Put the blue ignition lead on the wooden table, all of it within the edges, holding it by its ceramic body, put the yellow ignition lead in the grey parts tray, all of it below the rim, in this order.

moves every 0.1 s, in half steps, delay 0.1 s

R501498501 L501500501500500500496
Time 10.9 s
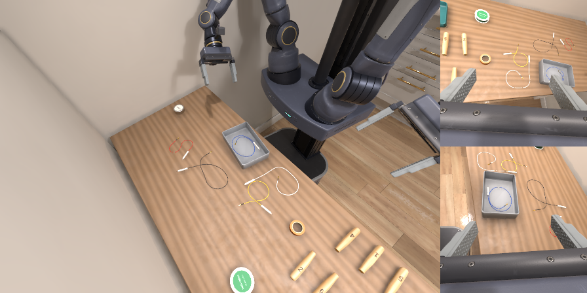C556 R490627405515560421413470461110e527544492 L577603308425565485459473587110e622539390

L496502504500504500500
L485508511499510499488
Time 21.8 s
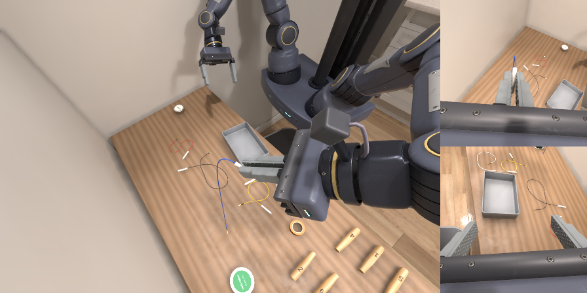C556 R489627405515560421413470461110e528544492 L501575286425555537544500590006e590557328

hold
hold
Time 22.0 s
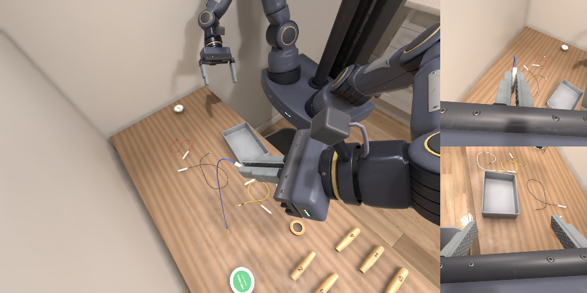C556 R489627405515560421413470461110e528544492 L501575286425555537544500590006e590557328

hold
hold
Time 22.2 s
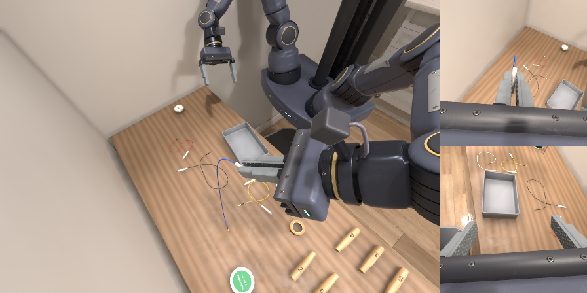C556 R489627405515560421413470461110e528544492 L501575286425555537544500590006e590557328

hold
hold
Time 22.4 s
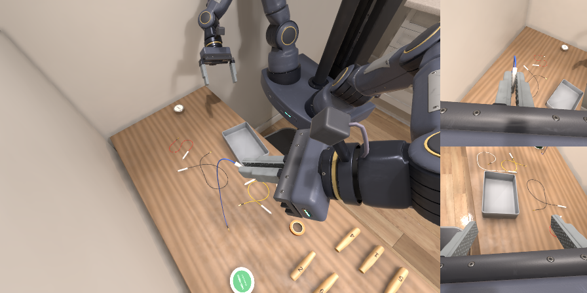C556 R489627405515560421413470461110e528544492 L501575286425555537544500590006e590557328

hold
hold
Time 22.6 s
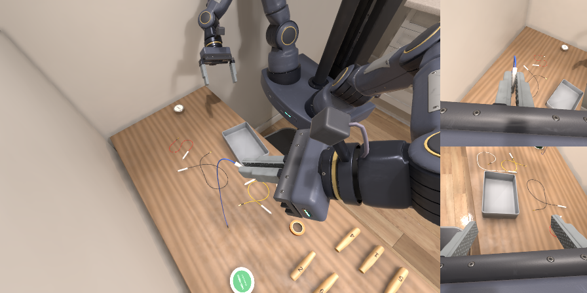C556 R489627405515560421413470461110e528544492 L501575286425555537544500590006e590557328

hold
L487518509
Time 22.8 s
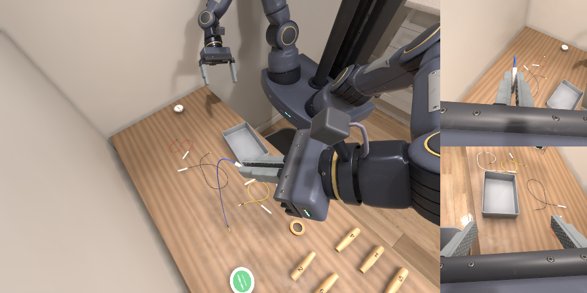C556 R489627405515560421413470461110e528544492 L501575286425555537544500590006e590557328

L471540519500498500500
L455562525499496499500
